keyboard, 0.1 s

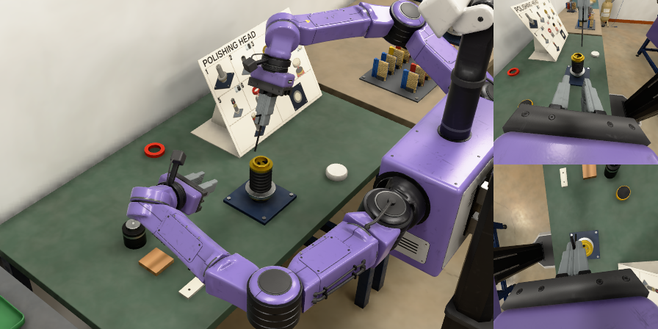R 47 940 1323, -21 91 -36, -82 4 58, 3. L -82 987 1147, 48 38 79, 81 15 -57, 25. Base. Camera 1215, 1 63 78, 100 -1 0

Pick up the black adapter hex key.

R> d1 r2 w3 i5 q10 x3
